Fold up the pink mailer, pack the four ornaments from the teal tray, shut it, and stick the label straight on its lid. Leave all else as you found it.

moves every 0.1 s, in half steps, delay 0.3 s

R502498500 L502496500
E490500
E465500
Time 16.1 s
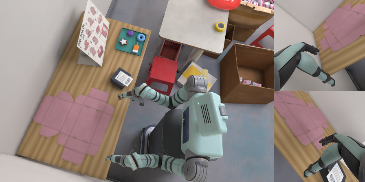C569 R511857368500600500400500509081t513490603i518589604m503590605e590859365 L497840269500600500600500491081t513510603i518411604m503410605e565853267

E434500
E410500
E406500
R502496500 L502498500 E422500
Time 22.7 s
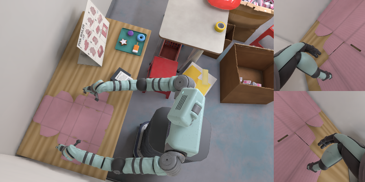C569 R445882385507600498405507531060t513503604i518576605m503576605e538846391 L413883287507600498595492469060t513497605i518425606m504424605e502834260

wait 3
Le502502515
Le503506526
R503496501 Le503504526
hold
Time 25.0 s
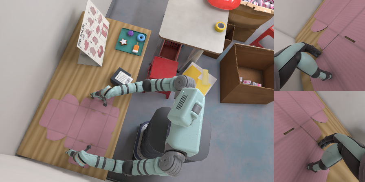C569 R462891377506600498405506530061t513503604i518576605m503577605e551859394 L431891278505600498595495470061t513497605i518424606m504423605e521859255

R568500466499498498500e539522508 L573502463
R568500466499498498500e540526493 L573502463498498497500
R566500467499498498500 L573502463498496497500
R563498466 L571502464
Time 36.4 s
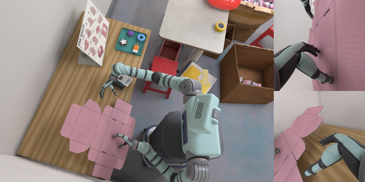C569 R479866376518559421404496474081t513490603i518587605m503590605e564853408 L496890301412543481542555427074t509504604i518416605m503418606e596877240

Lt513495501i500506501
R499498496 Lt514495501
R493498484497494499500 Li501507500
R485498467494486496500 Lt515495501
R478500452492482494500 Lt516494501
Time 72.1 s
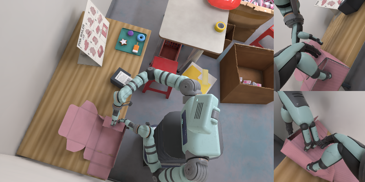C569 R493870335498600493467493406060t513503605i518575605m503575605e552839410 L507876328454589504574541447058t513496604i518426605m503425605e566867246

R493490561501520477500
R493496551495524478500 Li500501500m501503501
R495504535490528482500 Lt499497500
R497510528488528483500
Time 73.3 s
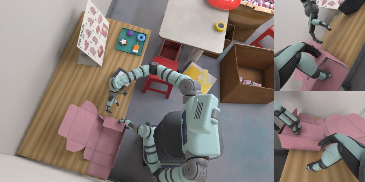C569 R486875357534587463427499432060t513503605i518575605m503575605e555837416 L507875328454589504574541447057t512495604i518426605m503426605e566867246

R466526513477516480500 Lt500497500
R473530502485522486500
R477532493492530490500
R479534488495534491500
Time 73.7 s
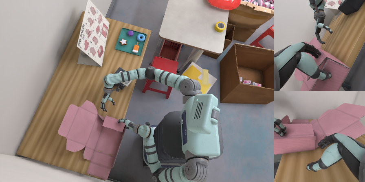C569 R479879360542573446421500438060t513503605i518575605m503575605e549839406 L507875328454589504574541447056t512495604i518426605m503426605e566867246

R481532481496532493500
R482520464497522497500
R484504451500510500500 Lm501504500
R497486459500504500500
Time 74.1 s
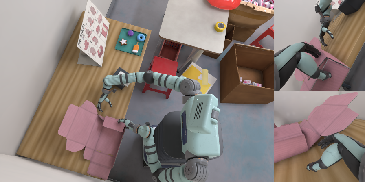C569 R474887358535565432410503457060t513503605i518575605m503575605e550843403 L507876328454589504574541447056t513495604i518427605m503426606e566867246

R513472475
R519468487501496502500i500501500 Lt500499500
R523470493503490503500i501500500
R525472494504482507500
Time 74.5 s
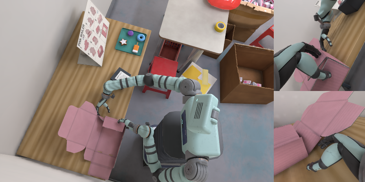C569 R472887349530564429407504464060t513503605i517575605m503575605e551845402 L507876328454589504574541447056t513494604i518426605m503426605e566867246

R525476494505476509500i502498500 Li500500501
R525482494504476507500i502498501
R523486494504482505500i503497501 Lt500499501
R515492495501490502500 L501508497
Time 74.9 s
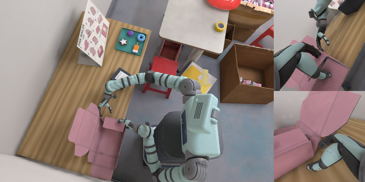C569 R477882348534567434411502455061t513503605i516577605m503575605e552843406 L507876328454589504574541447056t513494604i518427605m504426605e566867246

L501510497t499499501i500500499
R503498497500498500500i502495500 L501514497
R503498501 L499516498t499499500
R505498522i502493500 Li501503500
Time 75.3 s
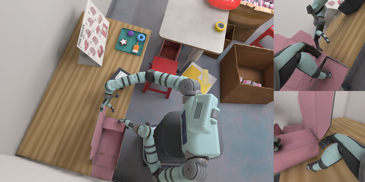C569 R480880348539569439416500446062t513503605i517579605m503575605e552843407 L507876328454589504574541447056t513495605i517425606m504426606e566867246

R510496543501498502500i502492501 Lm500505499
R521492539509490508500 Lt500500499
R530490522516482511500i499500500 L499510496i501506501
R537486505520478515500i499503500 Lm500506500
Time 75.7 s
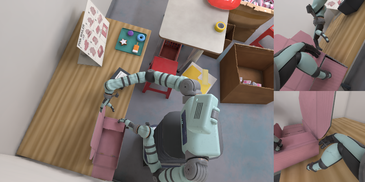C569 R481879353539570440416500446059t513503605i519574605m503575605e553842409 L507877328454588505574542447058t512494605i517423605m504425606e566867245

R539482498521476518500 Li501507501
R534480493521476518500 Li501508501
R523478488519476519500
R516476484518476522500 Li502509501
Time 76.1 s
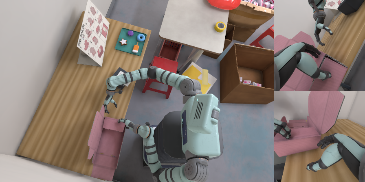C569 R489877356538582457426499433060t513503605i518574606m503575605e557840415 L507877328454588505574542447057t512494604i517423605m504426605e566867245

R511474482518476522500 Li502509501
R507474483518478522500 Li502510500
R506476481518478522500
R503482470516476524500 Li501511500
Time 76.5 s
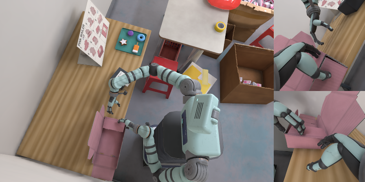C569 R492874354531591473437498422060t513503605i518575606m503575605e556837417 L507877328453588505574542447057t512495604i517423605m504427605e566867245

R498488456514476525500
R491496442513478525500 Li501512501
R486506433512478523500 Lt500500501
R487506441508482518500 Li501513501m500504500
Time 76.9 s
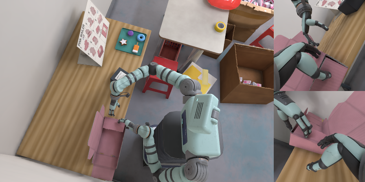C569 R493870349517598490452499412060t513503605i518575606m503575605e553835415 L507877328453588505574542447057t512495604i518424605m504427605e566867245

R492504456506488513500
R496500476502494508500 Li501514500m500503500
R500500494
Lt500500499
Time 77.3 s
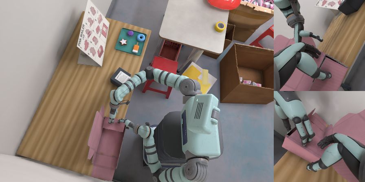C569 R490871337503600499466500406060t513503605i518575606m503575605e548836407 L507877328453588505574542447057t512495605i518424605m504428605e566867245

Li501515499m500502499
hold
Li501516500m500501500
Li500516499
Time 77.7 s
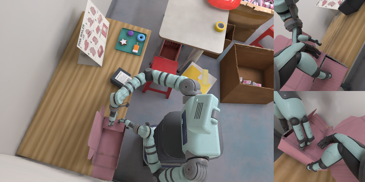C569 R489872335500600500467500405060t513503605i518575606m503575605e548837406 L507877328453588505574542447057t512495605i518424605m503428605e566867245

hold
R498512494502500499500t500503500i499496500m500495501 Li500517499m500500501
R493536485504498499500
R493548484506498498500t500503500m500495500 Li501518499
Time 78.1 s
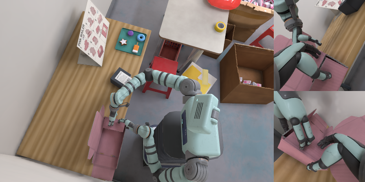C569 R489872335500600500467500406060t513503605i518575606m503575605e548837406 L507877328453588505574542447057t512496604i518424605m503428605e566867245

R496546489508500498500t500503500i500496500m500495500 Lm500499500
R499538496508500498500t500503500i500496500m500495500
R500528500508500499500t500503500m500500501
R501520502508500499500t500503500i500496500 Li501518500
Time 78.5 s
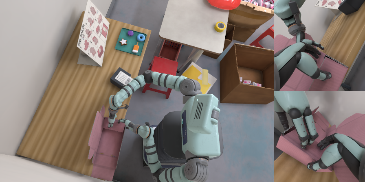C569 R488879333501600503468503405053t513505605i517571606m503570605e547839401 L507877328453588505574542447057t512495604i517425605m503428606e566867245

R502512499506500498500t500503500i500495500m500502500 Li501519500
R502506499t500503500i500498500
R501504502504500499500t500504500i500501500
Rt500504500 Li502519499
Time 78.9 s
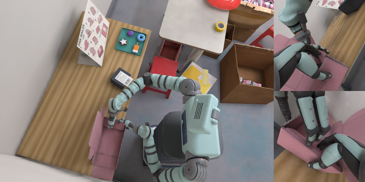C569 R488885332502600508468508406047t513509605i517567606m503570606e546840399 L506877328453588505574542448057t512495604i517425605m503427606e566867245

R501500504t500505499i500495499m500498499
Rt500505499i500492499m500497500
R502500506i500491499m500496500
R502498508t500504499i500492499 L502510499i502519498
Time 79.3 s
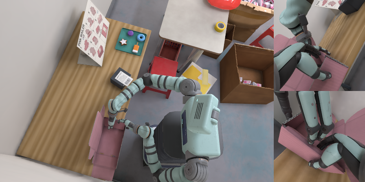C569 R488886333503599510468510406044t513512605i517568606m503570605e546840399 L506877328453588505574542448057t512495604i517426606m503427606e566867245

R502496508t500504500m500497500 L502504499
R502498506t500504500i500494500 L504498499i501519498
R502498506t500505500i500493500m500497500 L506494498
Rt500507499i500492499m500497499 L508494498
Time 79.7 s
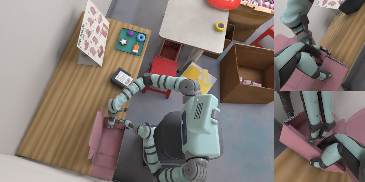C569 R488886334503599510468511406037t513515604i517563605m503566605e546840400 L506876328453588505574542448056t512495604i518426606m503427606e566867245

R503496503t500508498i500491498m500496499 L508492498i500506499
Rt500510498i500491498m500496499 L508490498i499489501
Rt500511498 L506492500i499484502
R502496499498500501500t500511498i500492498m500497500 L504494499i499486501
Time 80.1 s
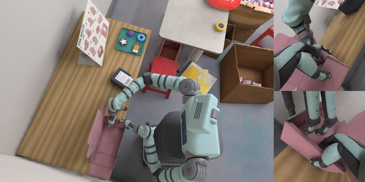C569 R488886335503599510468511406031t513517604i518559605m503563605e547840401 L507875328455589504575540447048t512495604i519443604m503427606e566868246

R502496499494500502500t501510498i499492498m500497500
R503496501490500503500t501511498i499490498m500496500 Li500497500
R503494501490500503500t501512497i499489497
R503494501490500503500t501513496i500487496m500496499
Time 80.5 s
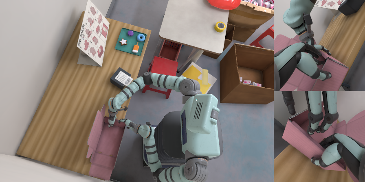C569 R488886335503600509468509406023t513522603i518556605m503559604e548841402 L508874328455589504575540447055t513495604i518429606m503427606e566868246

R503494503490502503500t502515496i500486496m500495499
R503496503490500503500t502516496i500486496
R503496503490500503500t502517495i499485495m500495498
R503496503491500505500t502519494i499484495m500494498
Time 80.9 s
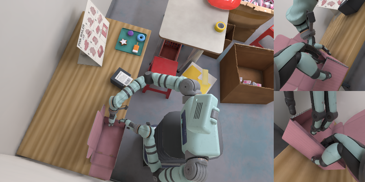C569 R488885336501600501468501405020t513523603i518555605m503557604e550842404 L508874328455589504575540447056t513495604i518427606m503427606e566868246

R505496503491500505500t502520493i499483494m500493498
R503496503492500502500t503521493i499483494
Rt503522492i499482493
Rt503523492m501493498
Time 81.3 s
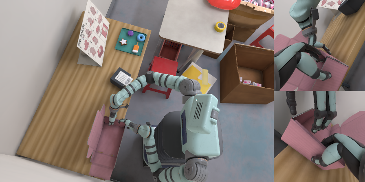C569 R488885336498600494468494405019t513524604i518554605m503556604e553845406 L508874328455589504575540447056t513495604i518427606m503427606e566868246

Rt503524491i498481493m501493497
R504498499
Rt503525490i498480492m500492497
Rt504527489i500479491m500491497
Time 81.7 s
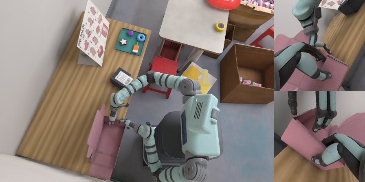C569 R488885337497600492468491406018t513524604i519553605m504555605e553845406 L508874328455589504575540447056t512495604i518427606m503427606e566868246

hold
Rt505526489i500479491m500492497
R502496499
R504494499t503521490i497482491m500493497
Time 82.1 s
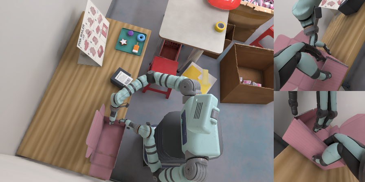C569 R489885337497600492468491406010t513528603i517550605m504552603e554845406 L508874328455589504575540447056t513495604i518427606m503427606e566868246

hold
hold
hold
R502500499t502518492i497485493m500495498 L488496502500494500500
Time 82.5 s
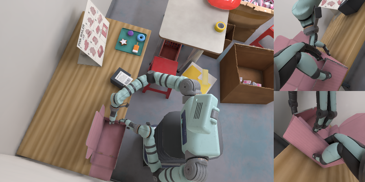C569 R489885337497600492468491406004t514532603i519547604m504549603e554845406 L508874328455589504575540447056t512495604i518427606m503427606e566868246

Rt501515495i498487495m500496499 L478494503500490500500
R502502499t501512496i499489496 L484500501
Rt503511496i503490496m500497499 L496506501
R503500497t503510496m500498499 L502510499t500497501
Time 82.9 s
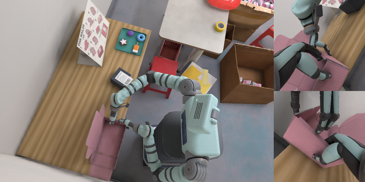C569 R489885337497600492468491406004t512531603i514547604m504549603e554845406 L505874328455589502577539450057t512496604i518427606m503427606e566867249

R503500497t502510497i500490496 L501512497
R504502499t502509497 L501512497t500496501e496498493
Ri499491497 L501516497500498500500e496498495
Rt502508497 L497518499
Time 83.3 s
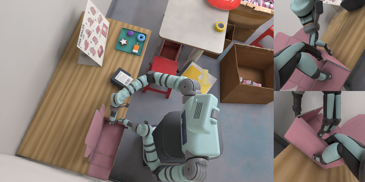C569 R489886337497600492468491406005t513530603i518547604m504549603e554845406 L504876328455589502577540450058t512497604i518425605m503427606e566868249

L496518499t501497500i500505500
Rt503507498m500498499
Li501508501
L495514497i501510501
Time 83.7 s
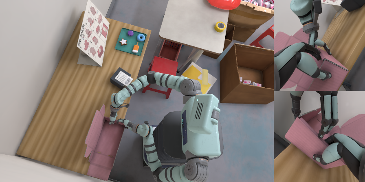C569 R489886337497600492468491406005t512531603i517547605m504549603e554846406 L505877328454589503577542451059t512495605i517421605m503427606e566867248

Li501511502
Li501512502
Li501513502
Lt501499500i501514501
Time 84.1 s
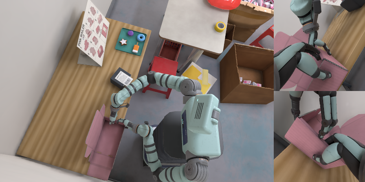C569 R489886337497600492468491406006t512530603i517547605m503549603e554846405 L505877328453588503576542451058t513494605i517421604m503427606e566867247

Rt504513496i499488495m500497499 L498508494496502495500t501501500i502512501m500497500
Rt504515494i499487494m500496498 L503494491496504495500t501501500i502513501
R502500499t504516494i499486493m500495498 L509482489496506493500t500502500
Rt503516494 L511472488496504489500i500512500
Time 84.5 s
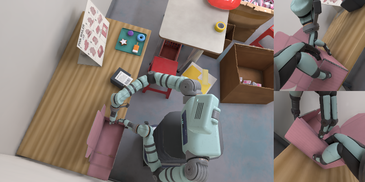C569 R489886337497600492468491406005t513530603i517547605m503549603e554846405 L505877328453588504576542450058t513495605i517421605m503427606e566867247

Ri501486494 L506468485495500485500t499502500e484490508
R504498505 L500470487493498479500i499496500e470480510
R508498518 L497474490494498477500i499491500e465476514
R516498535 L499478496494496477500i499491500e463476516
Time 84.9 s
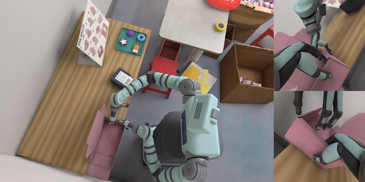C569 R489886337497600492468491406005t512531603i515547604m503549603e554846406 L506872326460592502577535447055t513496605i519434606m503424606e564866246

R521498552 L500482506494496477500e459472524
R526498565 L499484521494498475500e457468531
R529498570 L499490536494500475500e458464539
R530498572 L502496546496502476500i500499500e459460543
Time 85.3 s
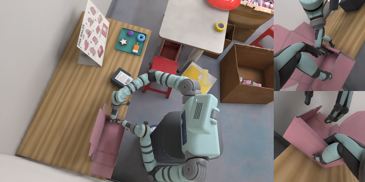C569 R491886344497600492468491406005t514531604i521546605m503549603e558845411 L506868325477597498584518448060t513497605i518426606m503424606e556861250

R528498573500498500500 L504498551497502478500e461458542
R527498571 L502498552496500476500e462454544
R529498570 L503498547497500478500e465452541
R529498568i496485493m501495498 L504498543498502482500e469454533
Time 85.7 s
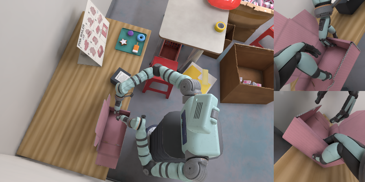C569 R497886360497600492468491406005t514531604i521546605m503549603e567843422 L507868335496600494585501447060t513497605i518425606m503424606e547853259

R525498563 L505498534499502484500e475460527
R522498554 L504496524500500487500e482468523
R516498535 L501496515499500492500e490478516
R508498512
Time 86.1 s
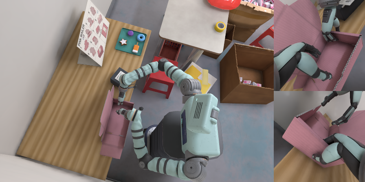C569 R503886375497600491469491406005t514530604i520546605m504549603e576840430 L507868345511599491584486447060t513497605i518425606m503424606e541843267

R503498501 L502498499
hold
hold
hold
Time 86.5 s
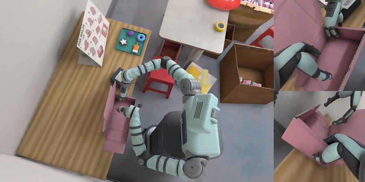C569 R505886380497600491469491405005t514530604i520546605m504549604e579839432 L507868347515598490583482447060t513497605i518425606m503424606e540840269

hold
L503496497
hold
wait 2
R501498496 L503498495
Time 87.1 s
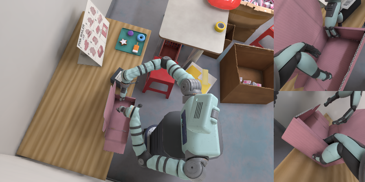C569 R505886380497600492469491405005t514530604i520546605m504549604e579839432 L508868347515598490583483447060t513497605i518425606m503424606e540840269

R501498489500498500500 L503498489 B501499498
R501498483 L503496482500498500500 B502497495
R498498475500496500500 L503496476500496500500 B503495492
R498498469500496500500 L503498472500496500500 B503493490
R498498463500496500500 L503498465500494500500 B504492487
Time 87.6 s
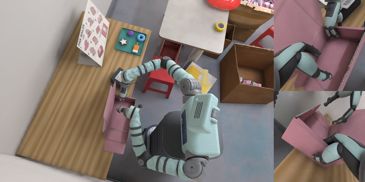C569 R505886380497600492469491405005t514530604i520546605m504549604e578839432 L508868346514598490583483447060t513497605i518425606m503424606e539841268

R497498456500494500500 L504496458500494500500 B505491485
R497498450500492500500 L506498451500494500500 B505490483
R497498446500492500500t503516494i496485493 L505498447500492500500 B506489482
R498498441500492500500 L505496442500492500500 B506488481
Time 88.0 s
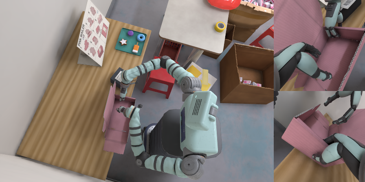C569 R505886380497600492469492405005t514530604i520546605m504549604e577841434 L508868346514599491583483447060t513497605i518425606m503424606e536844268

R496498439500492500500 L505498439499492498500 B507487479
R497498436498492501500i494484492 L507498436499492498500 B507486478
R497498434498490501500 L506498436498490501500 B507486477
R497498433500490500500 L505496436498490501500 B507486477
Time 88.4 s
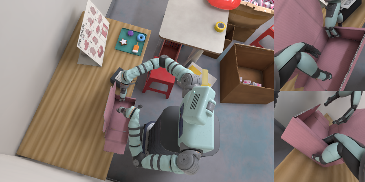C569 R505886379498600492469492405005t515529604i524545604m504548603e576843437 L508868346514599491583483447060t513497605i518425606m503424606e532847268

R497498435500492500500t504518494i499487494 L506496435499492498500 B508486477
R494498436500492500500i501489495e470516464 L505498435499492498500 B507486478
R494498438500492500500 L505498438500492500500 B507486478
R497498437498492501500t505517493i499487494 L507498439500492500500 B507487479
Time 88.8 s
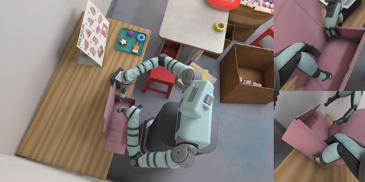C569 R505886379497600492469492405005t512530604i516545605m504548603e574845440 L508868346514599491583483447060t513497605i518425606m503424606e527848268

R496498442498492501500 L506498443499492498500 B506488480
R496498446500492500500 L504498449499492498500 B506489482
R498498452500494500500i501488494m500494497 L504496453498492501500 B506490484
R497498459500496500500 L505498459498494501500e512504466 B505491486
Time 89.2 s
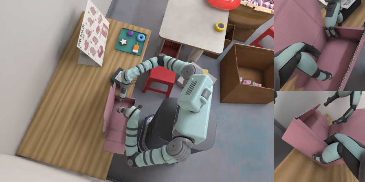C569 R505886379498600492469491405005t513530604i515546605m504549604e573847442 L508868346515598491583483447060t513497605i518425606m503424606e523849268

R499498465500496500500 L503498465500496500500 B504492487
R500498471498496501500 L504498471500496500500 B503494490
R500498478 L505496479 B502496492
R501498484500498500500 L502496486 B501497495
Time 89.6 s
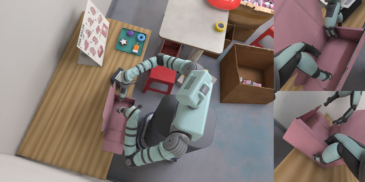C569 R505886379498600492469492405005t513530604i515547604m504548603e572848443 L507868346514599491583483447060t513497605i518425606m503424606e521849268

R501498492 L501498492
R500498497
hold
hold
